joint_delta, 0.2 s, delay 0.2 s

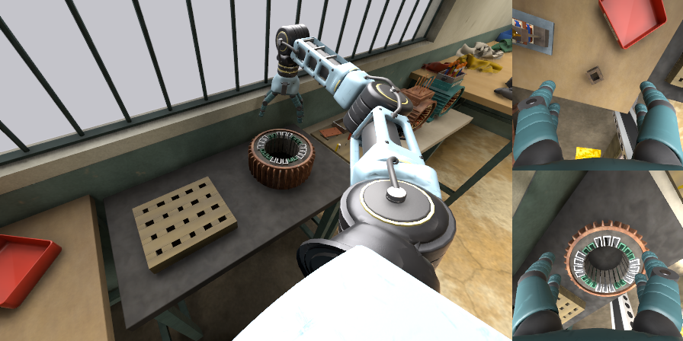R joints 75 74 -60 60 -100 100 -45, 461 -598 204, 4 2 -100, -87 -49 -4, 112, tips 18 -66 131, 19 68 130, -19 65 131, -19 -65 131. L joints 119 52 -108 86 -73 97 -57, 510 294 287, 0 0 -100, 0 -100 0, 112, tips 19 66 131, 19 -66 131, -19 -66 131, -19 66 131. Torso joints 651. Base. Head -49 46. Camera 106 -61 592, 45 -52 -72, -75 -66 0

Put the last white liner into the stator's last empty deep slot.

R603482489501461608511500t500500500i500499501m500500500r500499500 B500500500 E501500
